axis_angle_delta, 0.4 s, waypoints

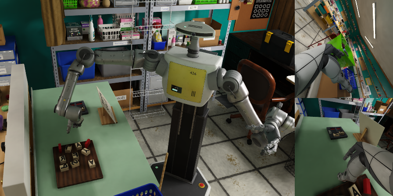R 460 -579 91, 16 -35 -92, -98 -13 -12, 32, tips 13 17 134, 16 85 136, 7 47 80, -11 43 71. L 485 437 468, 74 -67 12, -67 -70 24, 104, tips 9 10 133, 25 -112 135, 6 -113 135, -11 -113 131. Base. Camera 1507 389 1199, -77 -35 -53, -44 90 6

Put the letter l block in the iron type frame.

right position: 9.2 4.7 -2.7; rotation: -0.26 0.29 0.92 20.0; gripper: 3.3; thumb: -0.1 0.0 0.1; index: 0.0 0.0 0.0; middle: 0.0 0.0 0.0; ring: 0.0 0.0 -0.1
left position: 0.0 0.1 0.0; rotation: -0.32 -0.90 -0.30 0.1
base: 0.0 0.0 0.0
